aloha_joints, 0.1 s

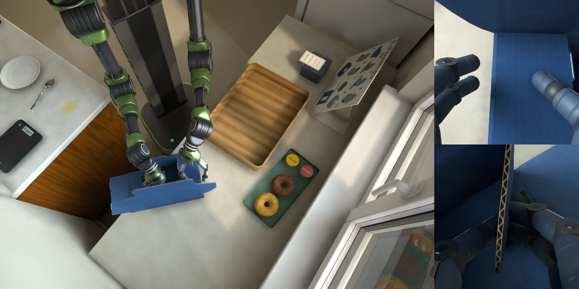R joints 16 3 96 24 -53 104, 598 -372 825, 37 -41 -84, -74 -67 0, 0, tips 0 -8 145, 12 8 146, -12 5 146. L joints -32 27 73 38 -61 71, 660 -185 910, 65 -25 -72, -43 -90 -8, 51, tips 0 34 145, 12 -34 146, -12 -34 147. Torso joints 630. Base. Camera 999 -258 2120, -32 18 -93, 56 83 -3
[-0.555, 0.468, 1.272, 0.656, -1.063, 1.243, 0.40, 0.000, 0.034, 0.145, 0.012, -0.034, 0.146, -0.012, -0.034, 0.147, 0.274, 0.044, 1.670, 0.412, -0.926, 1.809, 0.00, 0.000, -0.008, 0.145, 0.012, 0.008, 0.146, -0.012, 0.005, 0.146, 0.630, 0.000, 0.000, 0.000]

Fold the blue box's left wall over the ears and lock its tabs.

[-0.568, 0.485, 1.210, 0.621, -1.029, 1.258, 0.44, 0.000, 0.039, 0.146, 0.012, -0.034, 0.146, -0.012, -0.034, 0.147, 0.277, 0.050, 1.643, 0.423, -0.926, 1.800, 0.00, 0.000, 0.013, 0.133, 0.012, -0.008, 0.139, -0.012, -0.011, 0.138, 0.629, 0.000, 0.000, 0.000]
